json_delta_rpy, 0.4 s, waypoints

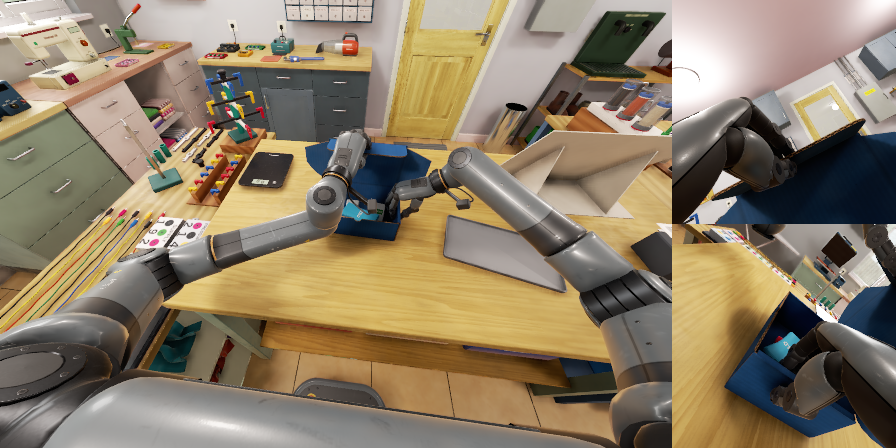R 595 -121 66, 0 16 -99, 7 98 16, 5, tips 16 34 123, 24 54 124, 6 55 124, -13 56 121. L 642 -7 247, 84 -28 -47, -48 3 -88, 0, tips 17 -37 123, 24 -52 125, 6 -54 124, -13 -54 123. Base. Head 7 50. Camera 125 9 564, 64 7 -77, 11 -99 0

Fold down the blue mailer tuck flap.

{"right": {"position": {"x": 0.5, "y": -0.2, "z": 0.0}, "rotation": {"roll": 0.0, "pitch": 0.1, "yaw": -0.1}, "grip": 0.00, "thumb": {"thumb_x": 2.4, "thumb_y": 16.9, "thumb_z": -6.2}, "index": {"index_x": -1.0, "index_y": -9.7, "index_z": -4.0}, "middle": {"middle_x": 0.0, "middle_y": -4.8, "middle_z": -2.2}, "ring": {"ring_x": 0.0, "ring_y": -3.5, "ring_z": -1.2}}, "left": {"position": {"x": 3.2, "y": -0.3, "z": -18.8}, "rotation": {"roll": 1.2, "pitch": -0.3, "yaw": 2.6}, "thumb": {"thumb_x": 1.3, "thumb_y": -15.8, "thumb_z": -5.6}, "index": {"index_x": -1.0, "index_y": 9.8, "index_z": -3.9}, "middle": {"middle_x": 0.0, "middle_y": 5.7, "middle_z": -3.0}, "ring": {"ring_x": 0.2, "ring_y": 8.9, "ring_z": -4.0}}}
